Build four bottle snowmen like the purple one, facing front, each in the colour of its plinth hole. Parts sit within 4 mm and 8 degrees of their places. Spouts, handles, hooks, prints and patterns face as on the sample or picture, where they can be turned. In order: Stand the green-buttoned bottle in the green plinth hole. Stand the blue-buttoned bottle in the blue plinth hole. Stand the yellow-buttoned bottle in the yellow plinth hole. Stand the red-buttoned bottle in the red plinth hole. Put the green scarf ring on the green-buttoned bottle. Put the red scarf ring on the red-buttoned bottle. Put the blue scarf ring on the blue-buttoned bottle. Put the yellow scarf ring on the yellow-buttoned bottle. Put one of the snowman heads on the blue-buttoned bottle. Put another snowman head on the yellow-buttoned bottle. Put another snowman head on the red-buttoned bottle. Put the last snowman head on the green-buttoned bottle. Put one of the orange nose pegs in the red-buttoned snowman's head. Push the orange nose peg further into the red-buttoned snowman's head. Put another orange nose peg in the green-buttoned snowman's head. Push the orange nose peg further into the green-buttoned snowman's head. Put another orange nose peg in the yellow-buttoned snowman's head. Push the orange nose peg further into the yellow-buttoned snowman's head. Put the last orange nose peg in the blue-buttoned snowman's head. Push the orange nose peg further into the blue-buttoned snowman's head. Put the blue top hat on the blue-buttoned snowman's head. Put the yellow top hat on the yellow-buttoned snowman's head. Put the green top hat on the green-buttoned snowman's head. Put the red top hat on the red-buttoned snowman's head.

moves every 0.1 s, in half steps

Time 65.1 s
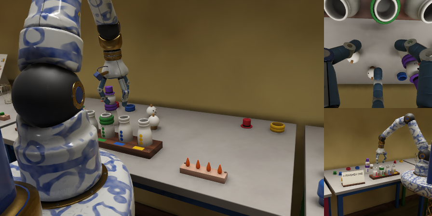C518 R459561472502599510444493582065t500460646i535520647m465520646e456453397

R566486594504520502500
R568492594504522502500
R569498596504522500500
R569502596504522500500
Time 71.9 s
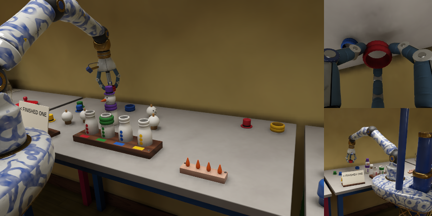C518 R433566545503599515472487595043t500469646i525514646m475514646e412482462

R498430410496504500500
R499440402496504500500
R499450396496504500500
R499456392496506500500
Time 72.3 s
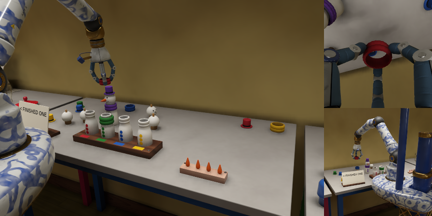C518 R432554523504599514475488596043t500469646i525514646m475514646e409461445

R497462392496506500500
R497468390496504502500
R498472388496504502500
R498476388496506500500
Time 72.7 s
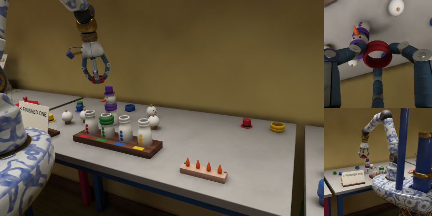C518 R432547499504599513478488597043t500469646i525514646m475514646e405449426

R498484388496506500500
R498496386
R498514388496504500500
R497532396496504500500m521490491
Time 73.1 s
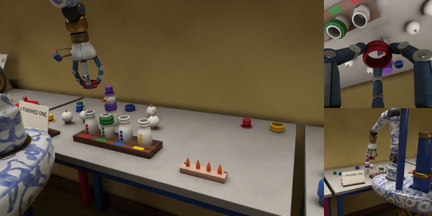C518 R431548475505599512482489598043t500469646i525514646m475514646e400442407

R499554422
R501566450496502502500
R500560476
R499544490
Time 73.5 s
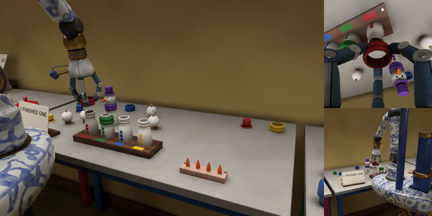C518 R431561465504599510483491598043t500469646i525514646m475514646e401442406

R500522496
hold
R500500500
hold
hold
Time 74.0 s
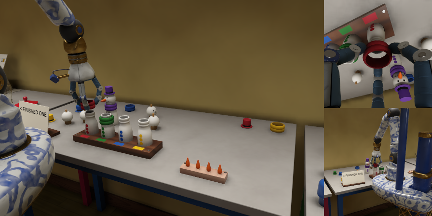C518 R431563465504599510483491598043t500469646i525514646m475514646e402443408

R500504502502500498500
R502508502
R502510502
R502510502
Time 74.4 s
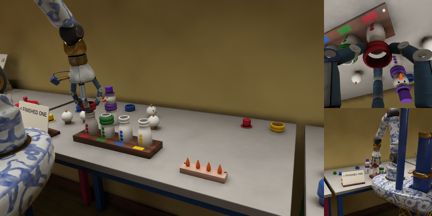C518 R431564466505599511483490598043t500469646i525514646m475514646e402443409

R500512500
R500514500
R500516500
R500520500
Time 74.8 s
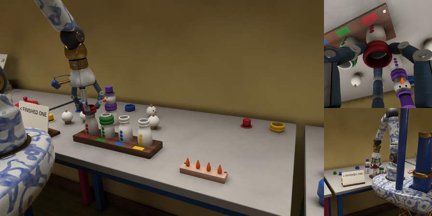C518 R431568466505599511483490598043t500469646i525514646m475514646e403444412

R500526500
R500528500
R500524500
R500516500
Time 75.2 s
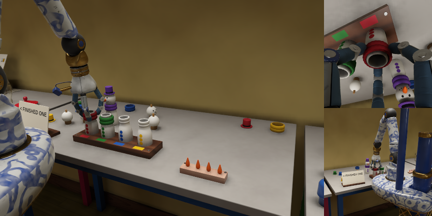C518 R431573466505599510483490598043t500469646i525514646m475514646e405445416

R500508500i480487490m520490491
R500502500
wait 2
Rt500508497i490494496m510495496
Rt500501500i499500500m500500501
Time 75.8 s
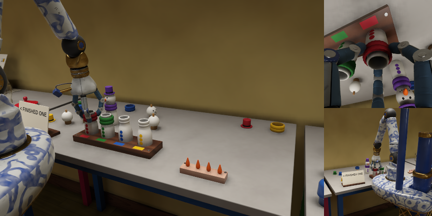C518 R431574466505599511483490598044t500469646i526514646m475514646e406445417

Rt500499500i501500500m499500500
Rt500499500i501500500m499501500
Rt500498500i501501500m499501500
R500496500t500498500i502501500m498501500
R500476500t500491500i508505500m492505500
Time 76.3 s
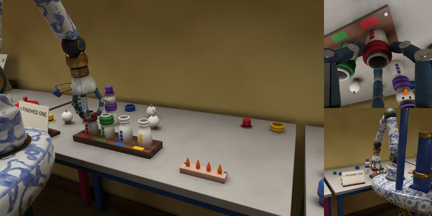C518 R431574466505599511483490598049t500466646i528516647m473516647e406445417

R500452504t500493500
R505428518t500496500
R512416535
R518424559498498500500
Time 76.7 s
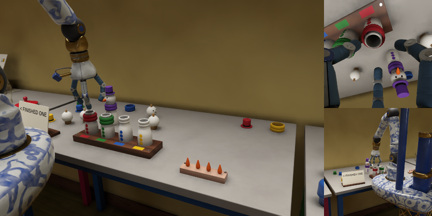C518 R432559470505599511483490598065t500459646i535520647m466520647e402443409

R523438579498496500500m499500500
R528456594498496502500
R531470602498496502500
R531484606498496500500
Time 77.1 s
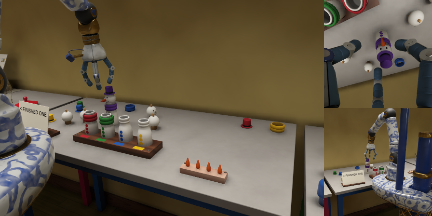C518 R438548489503600509480492598065t500460646i535520647m465520647e406446419

R531494606498494500500
R531502604498494500500
R533508604500494500500
R531518604500496500500
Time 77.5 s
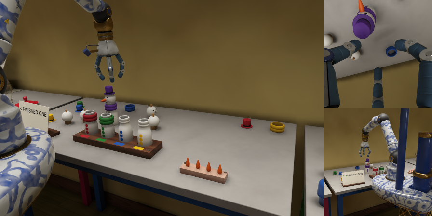C518 R445548512502600506476494597065t500460646i535520647m465520647e413457438

R531528602500496500500
R529544598500494500500
R526558588500494500500
R521576575
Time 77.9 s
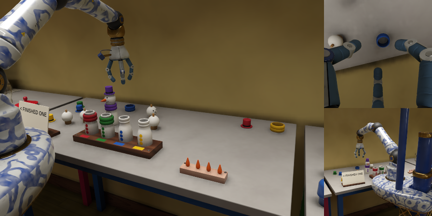C518 R451557533501600504472496596065t500460646i535520647m465520647e420477457

R518588561500498498500
R513588541502496498500
R508582524502498500500
R503564510
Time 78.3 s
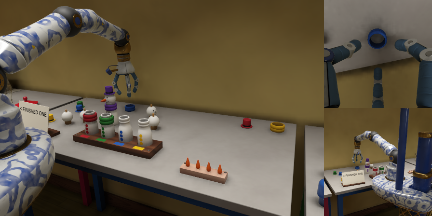C518 R454575542501600504471497596065t500460646i535520647m465520647e423496466

R502546504
R500522500
R500506500
hold
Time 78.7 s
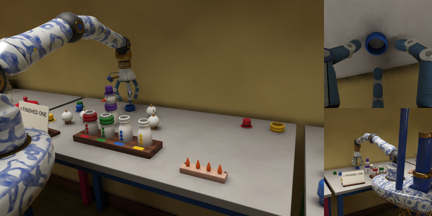C518 R454581543501600504471496596065t500460646i535520647m465520647e424498467

R500500500500498500500
hold
hold
R502516498
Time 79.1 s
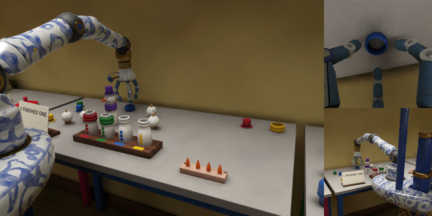C518 R454581543501600504470496595065t500460646i535520647m465520647e424499467

R504532496498500500500
R504538496
R502534498
R500530500
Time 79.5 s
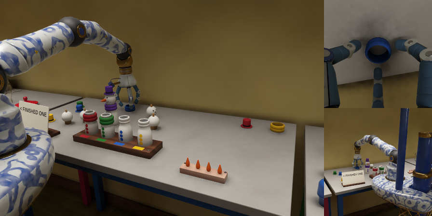C518 R455589542501600503470497595065t500460646i535520647m465520647e425502468

R500524500
R500512500
hold
hold
R500500500t500502500i497499500m502499500
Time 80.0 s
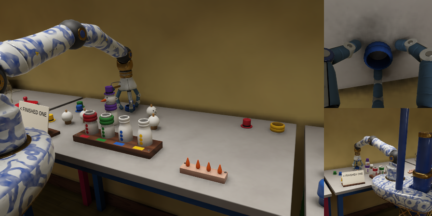C518 R455592542501600503470497595065t500460646i535520647m465520647e425504468

Rt500505500i495498500m504498500
Ri495497500
Rt500505500i496497500m504497500
Rt500505500i496497500m504497500
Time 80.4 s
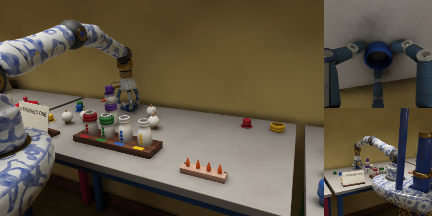C518 R455592542501600503470497595054t500466646i530517647m469518647e425504468

Rt500505500i495497500m504497500
Rt500505500i495497500m505498500
Rt500505500i495497500m505498500
R500494500t500502500i496498499m504498499
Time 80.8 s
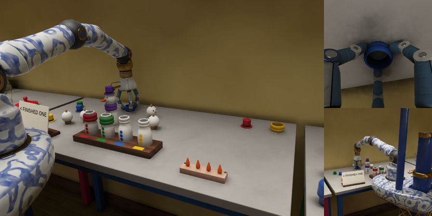C518 R455592542501600503470497595046t500470647i527515647m472516647e425504468

R500486498t500508497i488493495m511493496
R500480498t500514494i481489491m519489491
R500478500t500516493i479488490m521488490
R500484502
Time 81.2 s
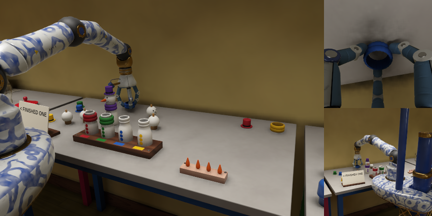C518 R455588542501600504470497595043t500471646i525515646m473515646e425502468

Rm520489491
hold
hold
R500474498
R502444494
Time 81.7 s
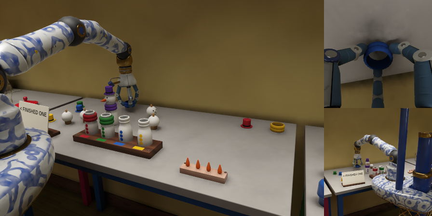C518 R455586542501600503470497595043t500471646i525515646m473515646e424500467

R503418480500498500500
R504406466498494500500
R506404445498492500500
R509414427498490500500
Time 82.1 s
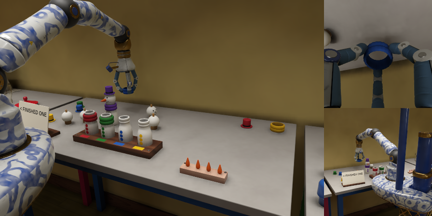C518 R456567535502600503467497594043t500471646i525515646m473515646e423484460

R510428411498488500500
R511442401498488500500
R511454393498488502500
R513466389498486502500
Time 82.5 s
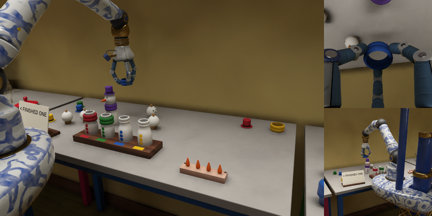C518 R458553514501600504458497591043t500471646i525515646m473515646e422464443

R512476387498484500500
R512482385498484500500
R512486385496486500500
R512492385496486502500
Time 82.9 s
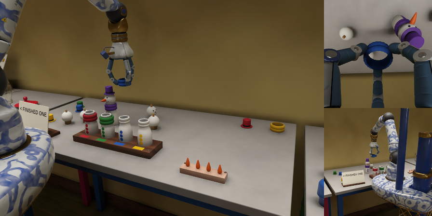C518 R461549489501600504448498585043t500471646i525515646m473515646e418451426

R512498385498486502500
R512502385498486500500
R512512385498488500500
R513524391498490500500
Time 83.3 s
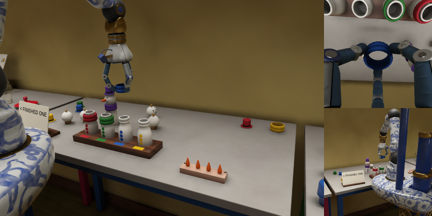C518 R463550464501600504440497580043t500471646i525515646m473515646e413445412

R510540407496492500500
R507552431496494500500
R505552462
R501542484
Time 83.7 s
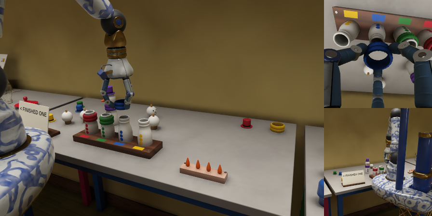C518 R465560448501600503436498577043t500471646i525515646m473515646e415445409

R500522494500500500500
R500506498
hold
hold
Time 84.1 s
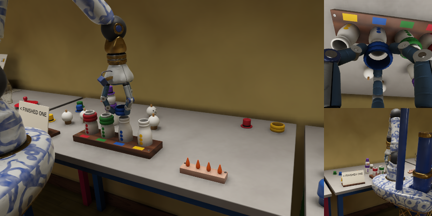C518 R465563447500600503436498577043t500471646i525515646m473515646e416446410

R502502504
R504506504i481487490m521490491
R502510504
R502510502
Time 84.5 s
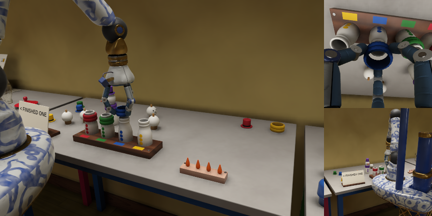C518 R465564448500600503436498577043t500471646i525514646m474515646e417446411

R500512502
R500514500
R500516500
R500520500
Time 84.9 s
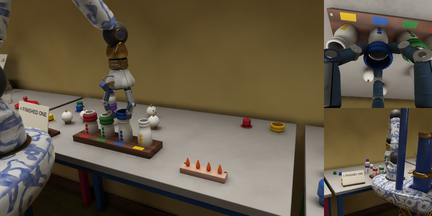C518 R465567448500600503436498577043t500471646i525514646m474515646e419447412

R500526500
R500528500
R500524500
R500516500
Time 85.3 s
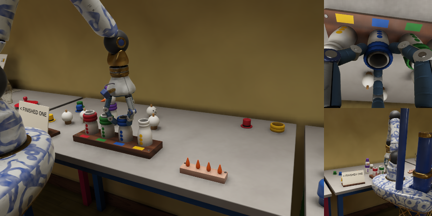C518 R465573448500600503436498577043t500471646i525514646m474515646e422449415

R500508500t500515495i480488491m520489492
R500502500
hold
hold
Rt500508497i489494496m510494496
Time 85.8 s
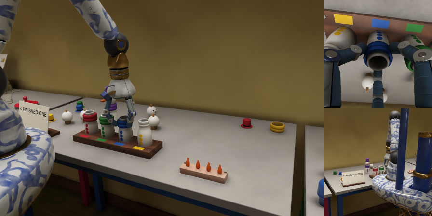C518 R465574448500600503436498577043t500471646i525514646m474515646e423449415

Rt500500499i499500500m501500500
Rt500499500i501500500m499501500
Rt500499500i501501500m499501500
Rt500498500i501501500m499501500
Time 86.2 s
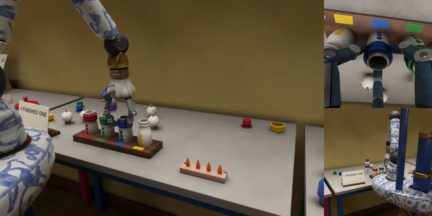C518 R465574448501600503436498577047t500469646i527515647m472516646e423449415

R500496500t500498500i502501500m498501500
R504476504t500492500i508504500m493504500
R515454509t500492500i507504500m494504500
R540454529
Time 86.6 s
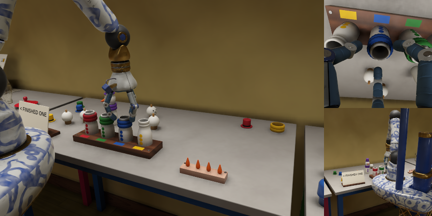C518 R468568450501600503436498577062t500461646i534519647m466519647e421448414

R570464551
R588480562i501501500
R593494564500500498500
R593506566
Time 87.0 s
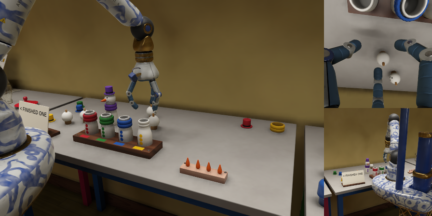C518 R487564463500600502436499577065t500460646i535520647m465520647e430454421

R593512568502500496500
R593518566
R593520566502500496500
R593526566502500496500
